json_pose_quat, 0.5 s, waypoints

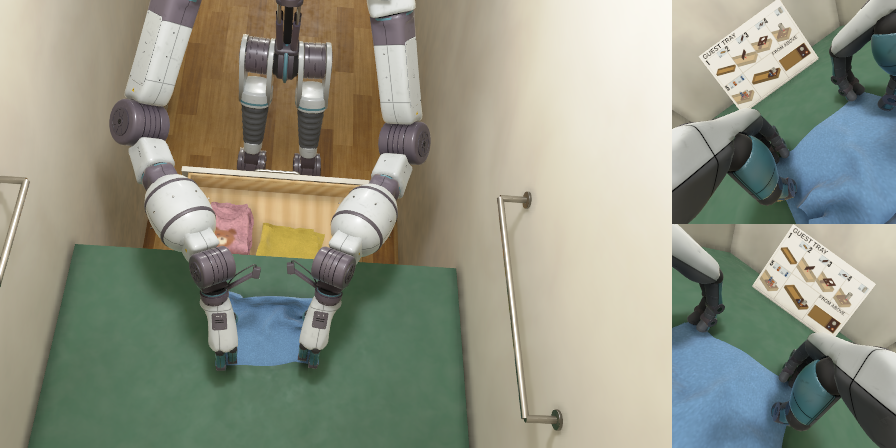R 807 -89 832, 2 2 -100, 99 11 3, 36, tips 22 29 153, 30 86 154, 6 86 154. L 791 111 832, 3 -2 -100, -99 10 -3, 37, tips 21 -29 154, 30 -86 155, 6 -87 154. Base. Camera 1249 18 2385, -46 9 -88, -2 99 11
{"right": {"position": [0.807, -0.089, 0.832], "rotation": [0.002, 0.667, 0.745, 0.017], "gripper": 0.036, "thumb": [0.022, 0.029, 0.153], "index": [0.030, 0.086, 0.154], "middle": [0.006, 0.086, 0.154]}, "left": {"position": [0.791, 0.111, 0.832], "rotation": [0.003, -0.671, 0.741, -0.017], "gripper": 0.037, "thumb": [0.021, -0.029, 0.154], "index": [0.030, -0.086, 0.155], "middle": [0.006, -0.087, 0.154]}, "base": [0.000, 0.000, 0.000]}

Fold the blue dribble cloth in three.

{"right": {"position": [0.808, -0.089, 0.820], "rotation": [0.002, 0.668, 0.744, 0.016], "gripper": 0.037, "thumb": [0.022, 0.030, 0.153], "middle": [0.006, 0.087, 0.154]}, "left": {"position": [0.790, 0.111, 0.820], "thumb": [0.021, -0.030, 0.154], "index": [0.029, -0.086, 0.155], "middle": [0.006, -0.086, 0.154]}}
